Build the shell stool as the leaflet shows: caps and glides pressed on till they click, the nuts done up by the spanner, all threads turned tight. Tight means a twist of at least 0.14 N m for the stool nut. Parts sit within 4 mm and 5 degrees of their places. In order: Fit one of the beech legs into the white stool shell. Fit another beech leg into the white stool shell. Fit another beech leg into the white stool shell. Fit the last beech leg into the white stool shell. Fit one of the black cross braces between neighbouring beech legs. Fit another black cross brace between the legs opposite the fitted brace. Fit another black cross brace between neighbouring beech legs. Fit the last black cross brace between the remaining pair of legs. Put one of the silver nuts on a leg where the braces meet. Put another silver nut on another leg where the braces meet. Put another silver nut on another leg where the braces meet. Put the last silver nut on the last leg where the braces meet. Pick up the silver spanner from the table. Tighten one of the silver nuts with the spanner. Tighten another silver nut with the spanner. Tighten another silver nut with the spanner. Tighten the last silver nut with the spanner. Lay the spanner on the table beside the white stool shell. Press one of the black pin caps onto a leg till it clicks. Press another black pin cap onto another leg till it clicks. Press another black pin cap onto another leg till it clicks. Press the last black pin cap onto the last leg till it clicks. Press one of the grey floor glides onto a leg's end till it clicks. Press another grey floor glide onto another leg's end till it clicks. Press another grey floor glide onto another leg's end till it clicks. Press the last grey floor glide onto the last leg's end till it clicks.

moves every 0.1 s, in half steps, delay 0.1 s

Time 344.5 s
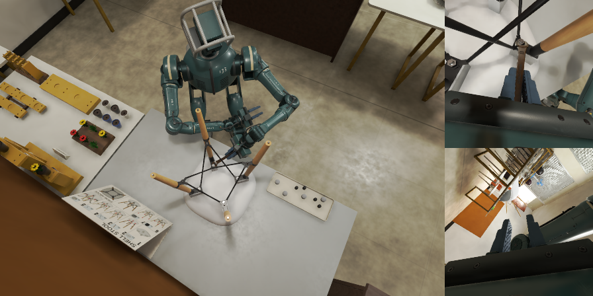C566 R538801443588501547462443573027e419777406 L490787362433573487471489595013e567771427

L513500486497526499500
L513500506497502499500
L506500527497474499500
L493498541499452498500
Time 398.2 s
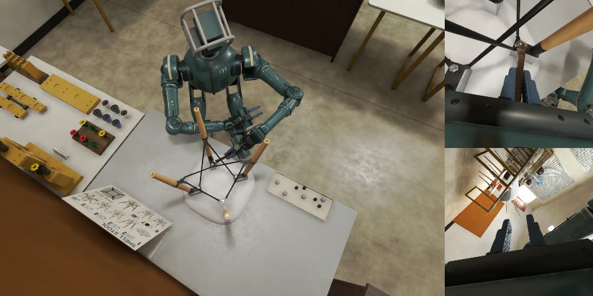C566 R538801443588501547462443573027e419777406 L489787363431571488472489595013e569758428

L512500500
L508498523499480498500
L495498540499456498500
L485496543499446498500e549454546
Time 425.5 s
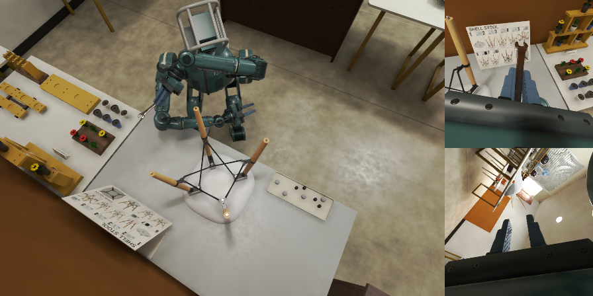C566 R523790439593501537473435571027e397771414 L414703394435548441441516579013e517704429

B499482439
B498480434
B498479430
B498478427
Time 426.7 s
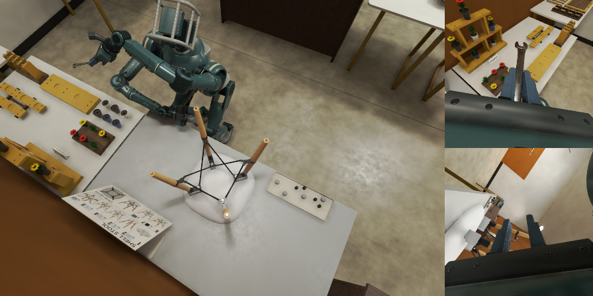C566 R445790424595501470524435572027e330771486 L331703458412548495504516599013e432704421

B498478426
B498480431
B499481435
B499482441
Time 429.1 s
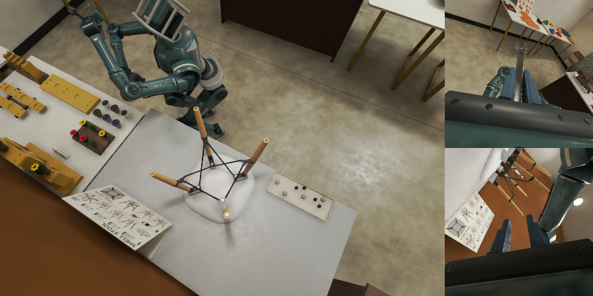C566 R364776464561487422559441555027e313766580 L331694520473527592585462536013e376734424

R478488515 L577478445537554488500
L577478433533556490500
R499500498 L579480425531558494500
L578486416530560496500
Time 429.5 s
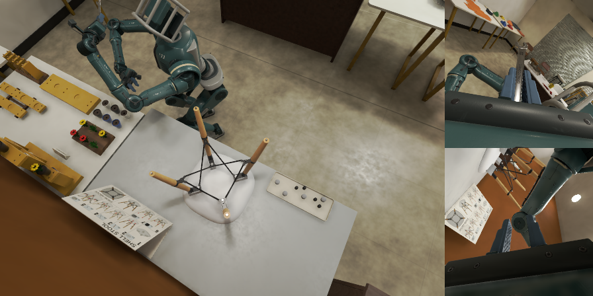C566 R360774467560485421559442556027e313765582 L347690507513503599587451490013e372751422

L580492406529560497500
L580496399528560500500
L579504392527560503500
L574512388525560504500
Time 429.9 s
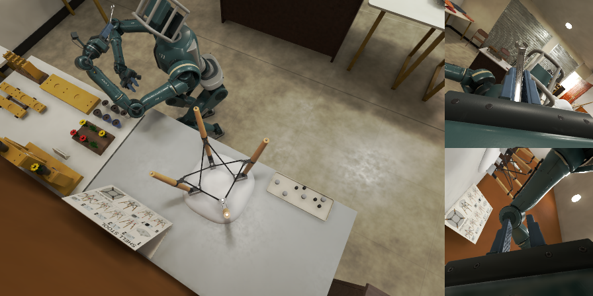C566 R360774467560485421559442556027e313765582 L364688485554483582571458444013e370764425

L569516387523560508500
L566522386522558510500
L562530384520556511500
L560538383521556513500
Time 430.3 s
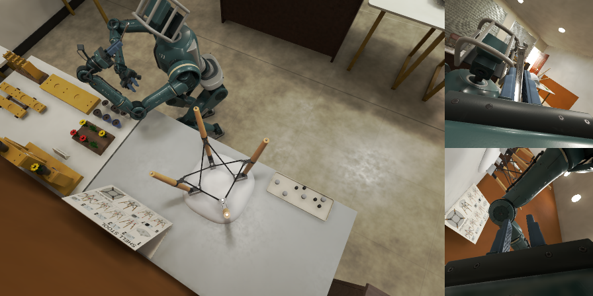C566 R360774467560485421559442556027e313765582 L379693460584475548542473413013e369774429

L557544387520554514500
L553550387519552517500
L548556387521550520500
L544560392520548523500
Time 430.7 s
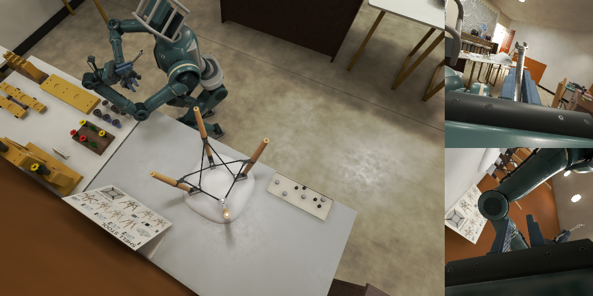C566 R360774467560485421559442556027e313765582 L391703435598481509508490401013e369783433

L541568395519546526500
L539574399520544527500
L536582401520540527500e495528535
L532584403520536530500e495524535
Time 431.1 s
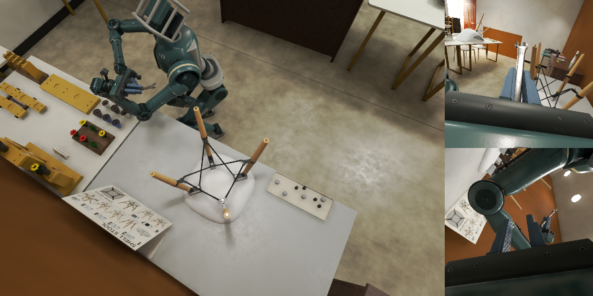C566 R360774467560485421559442556027e313765582 L400718412597501475475504403013e369790438

L528588408519534533500e488514544
L524592413519532533500e487510542
L519596417517530534500
L517598417515526535500
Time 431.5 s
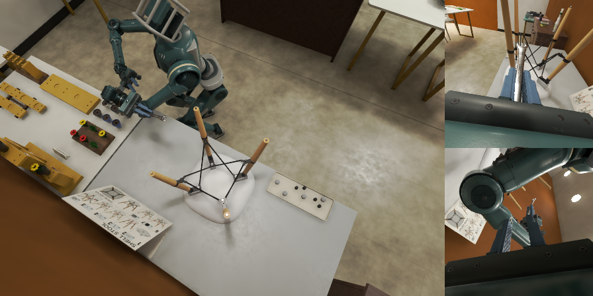C566 R360774467560485421559442556027e313765582 L406738392585527455451508413013e367793445

L514596420515524535500
L512598421513522534500
L513598423511520535500
L514596425511518535500
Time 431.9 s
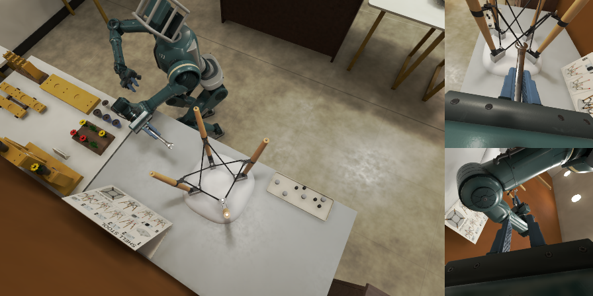C566 R360774467560485421559442556027e313765582 L410759374566552446436502424013e369795444

L520592426510516533500
L528586424508514530500
L543572429504512523500
L555552436503508517500e528504452
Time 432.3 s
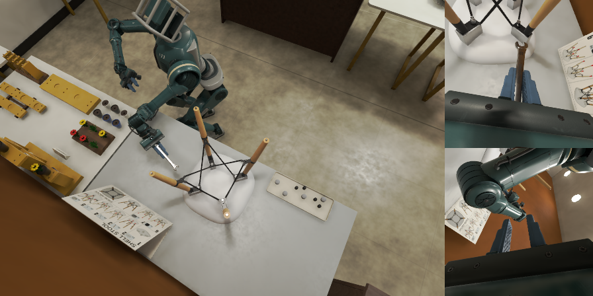C566 R360774467560485421559442556027e313765582 L416779357546569444428492431013e372795437

L553530449
L545516462
L527506482
L509500495
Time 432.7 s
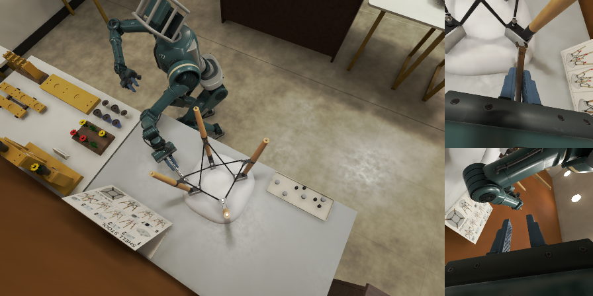C566 R360774467560485421559442556027e313765582 L427785347541572444427489433013e377795429

hold
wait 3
L498498501
hold
L498500501
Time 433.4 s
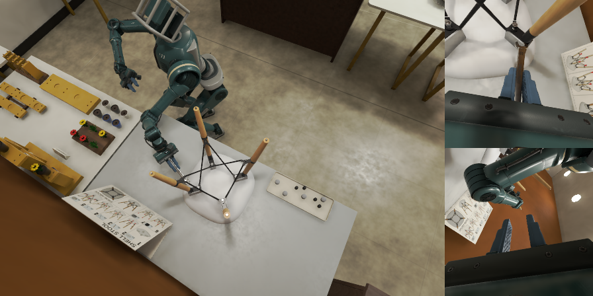C566 R360774467560485421559442556027e313765582 L427785347541572444427489433013e376795429

hold
hold
L522498499499500503500
L539496496
L535498489501498502500
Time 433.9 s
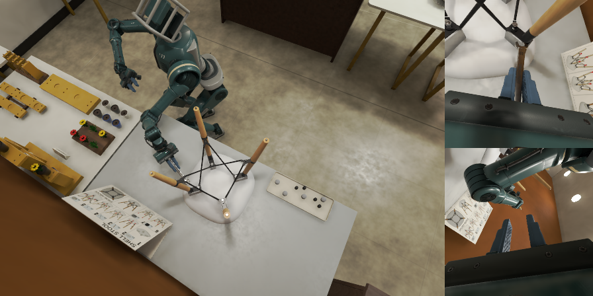C566 R360774467560485421559442556027e313765582 L430785347540572443427488433013e378794427

L523502487
L513502490
hold
hold
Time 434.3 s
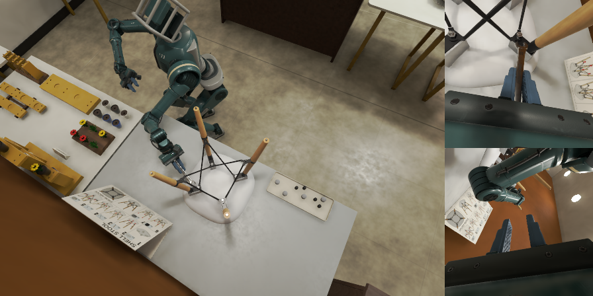C566 R360774467560485421559442556027e313765582 L434785345540573444428488432013e379793424

hold
L527502519500538500500e522520490
L557502534500574500500e539518468
R501500502 L561500525497570499500e537492456
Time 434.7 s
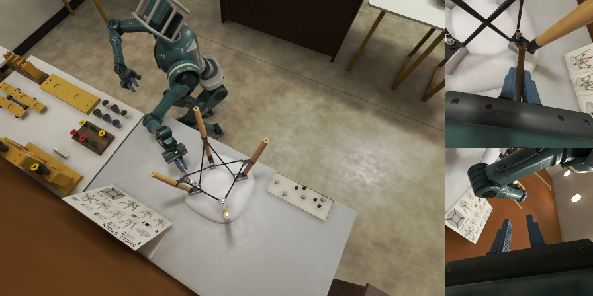C566 R360774467560485421559442556027e313765582 L440786349523573435412488454013e383795421

L546504508497550499500e521464456
L528504500499528498500e505462472
L511502498e492472491
L501502497e493488500
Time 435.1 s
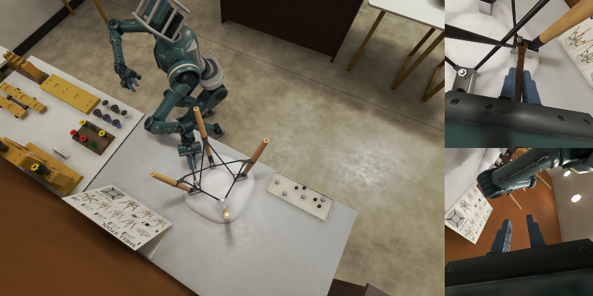C566 R360774467560485421559442556027e313765582 L447787350507572431404488477013e385788415

Le498498501
L500500500
hold
hold
L502500499
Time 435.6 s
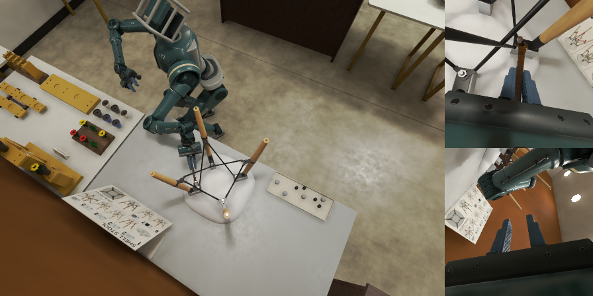C566 R360774467560485421559442556027e313765582 L447787349508572431404488477013e385788415

L500498496502498499500
L494498494502494499500
L490498494500490500500
L484498493500480500500
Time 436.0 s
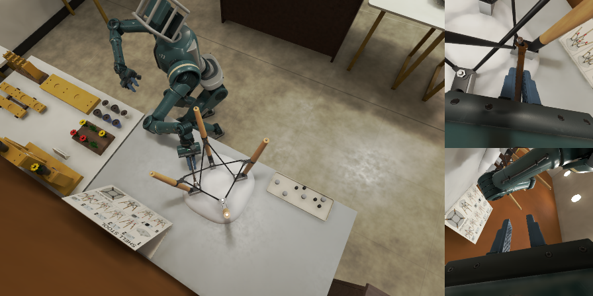C566 R360774467560485421559442556027e313765582 L446787348511572432405488472013e384788416

L480498489500470500500
L479500487498470501500
L483500487498474501500
L491500489498484501500
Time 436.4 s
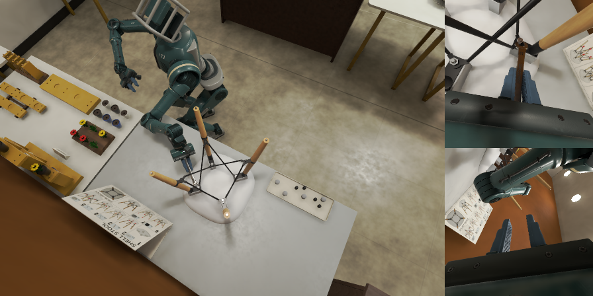C566 R360774467560485421559442556027e313765582 L442787346526572436413489451013e380790421

L500500493
L510500497498508501500
L515500503498518501500
L518500508500526500500
